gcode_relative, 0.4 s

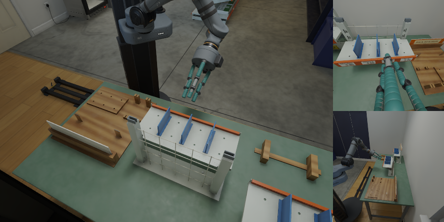R 710 33 236, 57 -66 -49, -33 -73 60, 32. Base. Camera 1191 -228 768, -62 21 -75, 35 94 -3

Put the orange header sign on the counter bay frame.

G91 G1 X-25.2 Y-32.0 Z26.6 A0.1 B9.1 C1.4 S32.4
